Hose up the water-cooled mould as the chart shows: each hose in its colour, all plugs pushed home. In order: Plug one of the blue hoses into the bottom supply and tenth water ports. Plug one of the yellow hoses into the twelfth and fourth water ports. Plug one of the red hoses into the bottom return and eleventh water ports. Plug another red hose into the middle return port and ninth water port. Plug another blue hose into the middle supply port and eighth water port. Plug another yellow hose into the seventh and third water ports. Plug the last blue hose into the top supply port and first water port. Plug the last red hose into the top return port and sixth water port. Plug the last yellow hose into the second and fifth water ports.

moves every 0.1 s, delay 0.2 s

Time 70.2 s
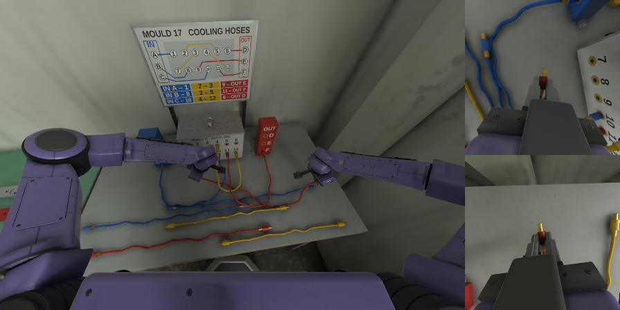C552 R595659335537592514535500406015e622565274 L456657339464592518530493595015e407567300 E500552

R464493521501474500500 L507487513505526497500
R464493521501474500500 L507487512505526497500
R464493520500473500500 L508487512504526496500
R463493520500473500500e489499513 L508487511504526496500
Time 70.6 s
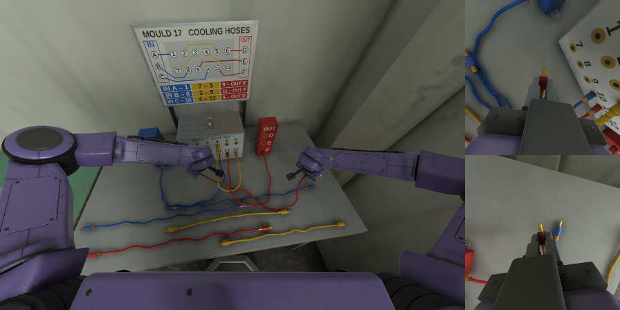C552 R584657342533591524560500420015e618563279 L458652343473591532555487582015e403564298 E500552

R463492521500473500500 L509487512504526496500e482500488
R463492521501474500500 L509487511504525496500e480502487
R463492521501474500500 L509487511504525496500
R463493520501474500500 L509487510503525495500
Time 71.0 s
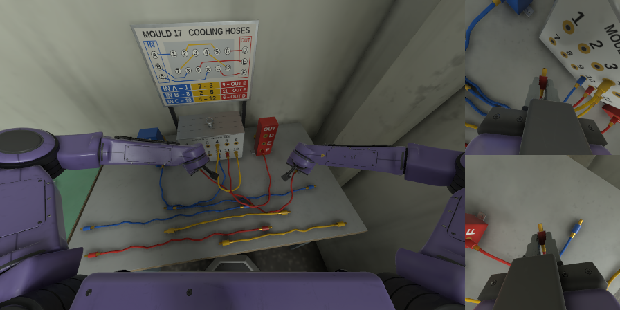C552 R573655348525591532580499440015e614562283 L460649347487590542576482563015e398562294 E500552

R463493520500474500500 L509487510503526495500
R463493519500474500500 L509488510503526495500
R463492519500474500500 L511497510502524495500
R463492520501474501500 L513510511502521496500
